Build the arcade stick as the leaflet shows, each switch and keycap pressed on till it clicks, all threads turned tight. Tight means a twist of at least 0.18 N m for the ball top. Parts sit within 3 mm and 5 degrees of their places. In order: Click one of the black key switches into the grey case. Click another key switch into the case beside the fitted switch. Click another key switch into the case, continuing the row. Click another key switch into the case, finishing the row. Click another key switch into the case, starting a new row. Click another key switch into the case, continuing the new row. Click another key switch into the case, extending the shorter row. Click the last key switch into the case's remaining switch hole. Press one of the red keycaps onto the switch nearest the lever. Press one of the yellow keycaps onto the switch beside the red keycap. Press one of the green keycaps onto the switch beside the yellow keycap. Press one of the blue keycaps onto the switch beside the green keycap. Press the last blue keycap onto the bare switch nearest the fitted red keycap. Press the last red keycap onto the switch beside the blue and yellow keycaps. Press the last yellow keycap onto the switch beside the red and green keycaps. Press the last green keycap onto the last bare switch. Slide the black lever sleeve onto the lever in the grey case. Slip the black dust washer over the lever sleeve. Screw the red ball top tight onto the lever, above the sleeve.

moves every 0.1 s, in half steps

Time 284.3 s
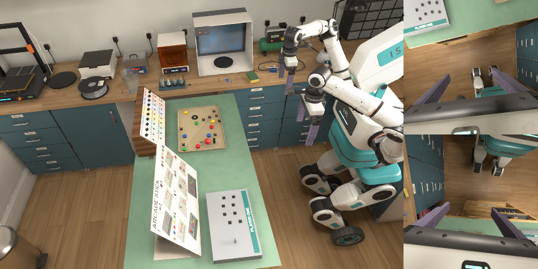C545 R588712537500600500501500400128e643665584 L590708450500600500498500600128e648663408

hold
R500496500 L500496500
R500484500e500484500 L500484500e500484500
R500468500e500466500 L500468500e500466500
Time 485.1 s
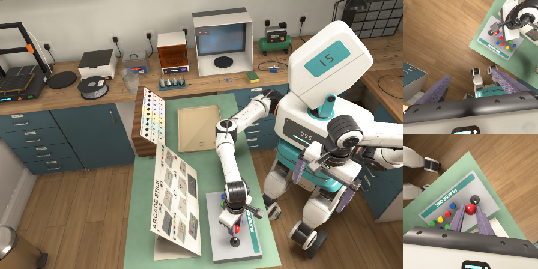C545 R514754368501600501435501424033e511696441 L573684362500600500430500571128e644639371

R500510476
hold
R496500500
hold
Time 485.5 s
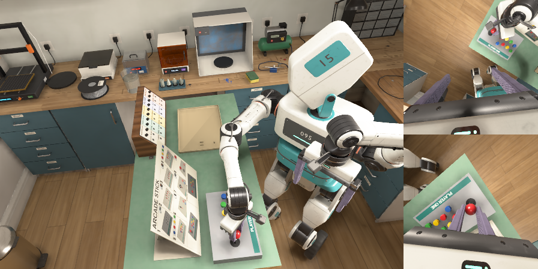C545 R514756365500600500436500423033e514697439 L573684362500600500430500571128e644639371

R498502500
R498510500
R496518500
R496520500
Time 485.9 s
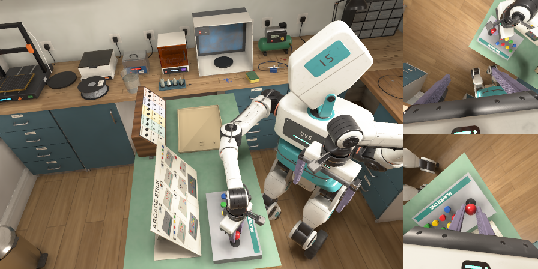C545 R513758365500600500436500423033e514698439 L573684362500600500430500571128e644639371

R498516500
R500514500
R500514500500506500500
R500514500500544500500
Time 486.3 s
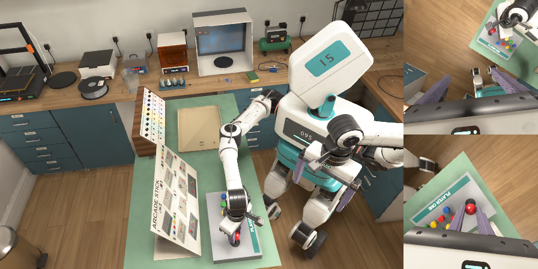C545 R513759365500600500434500425033e513699440 L573684363500600500430500571128e644639371

R500514500500586498500
R500514500500606498500
R500514500502608500500
R496504502502608500500
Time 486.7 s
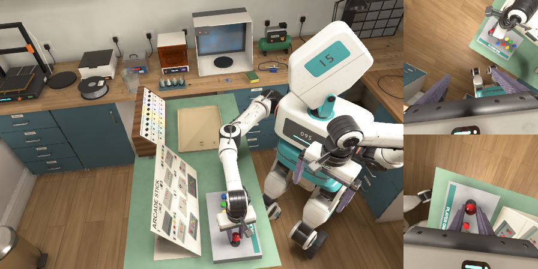C545 R514761364500600500401500487033e513699440 L573685362500600500430500571128e644639371

R496504502500608500500
R496504500500608500500
R496504500500610500500
R496504502500610500500
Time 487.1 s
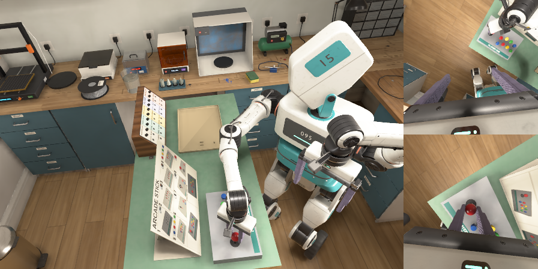C545 R514761364500600500416500555033e513699439 L573684362500600500430500571128e644639371

R496504502500608500500
R494504503500608500500
R494504503500608500500
R494502503500608500500
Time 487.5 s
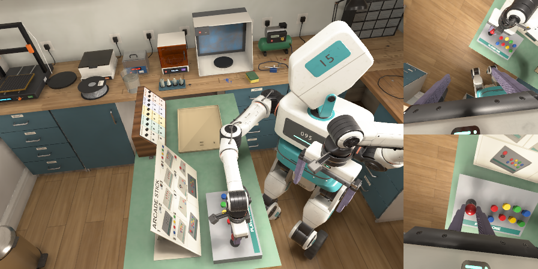C545 R514761364500600500493500600033e514699439 L573684362500600500430500571128e644639371

R494502503500608500500
R494502503500610500500
R494502503500610500500
R494502505500608500500
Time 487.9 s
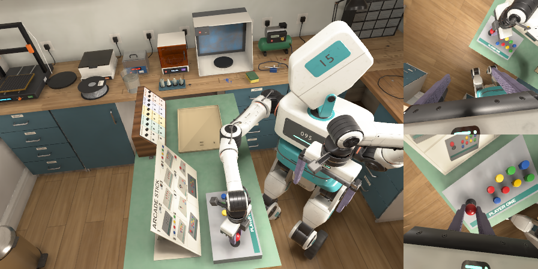C545 R514761364501600500561500579033e513699439 L573684362500600500430500571128e644639371

R494502505500600502500
R494498505502564502500
R494494505
hold
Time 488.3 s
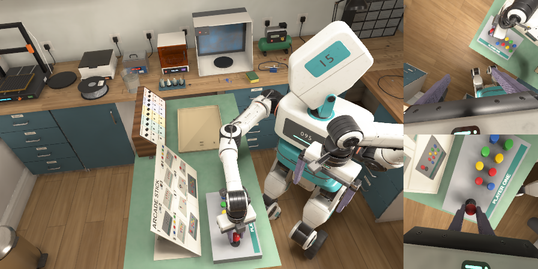C545 R514761364501600500594500533033e513699439 L573685362500600500430500571128e644639371

hold
R494494505500500502511
hold
hold
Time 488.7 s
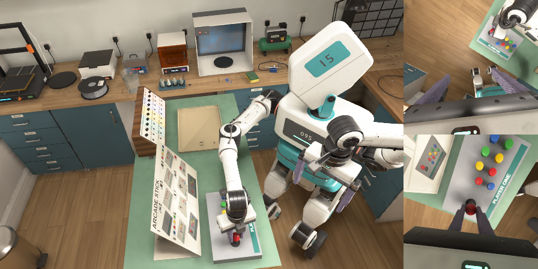C545 R514761364501600499594500533033e513699440 L573685362500600500430500571128e644639371

hold
hold
hold
R500500500500498500500
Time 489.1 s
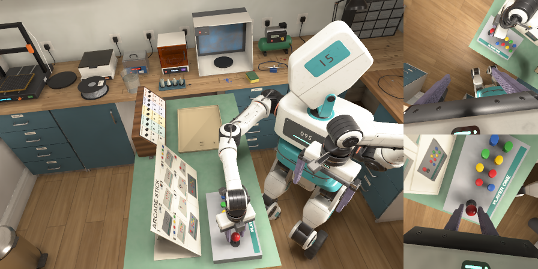C545 R513760365500600500595500533044e513698440 L572684362500600500430500572128e644639371

R502504500500484500500
R502508500500466500500
R502506500500436500500
R500502500500408500500
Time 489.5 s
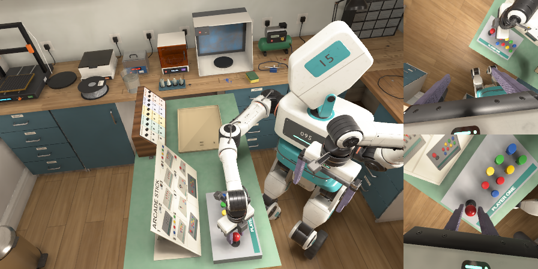C545 R513761365500600500576500565044e513699440 L573684362500600500430500571128e644639371

R500500500500398500500
R500500500500396502500
R500500500500394502500
R500500500500394500500
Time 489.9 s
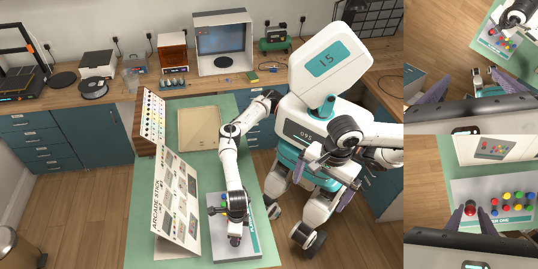C545 R513761365500600500506500600044e513699440 L573684362500600500430500571128e644639371

R500500500500396500500
R500500500500396500500
R500500500500396500500
R500500498500396500500
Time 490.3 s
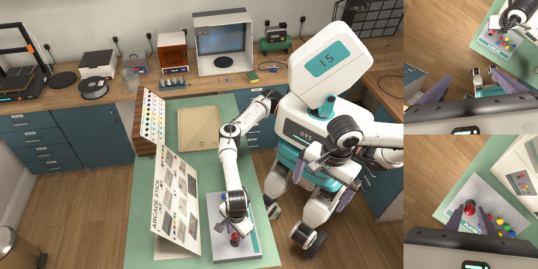C545 R513761365500600500433500574044e513699440 L573684362500600500430500571128e644639371

R500500498500394502500
R500500500500394502500
R500500500500394500500
R500500500500396500500
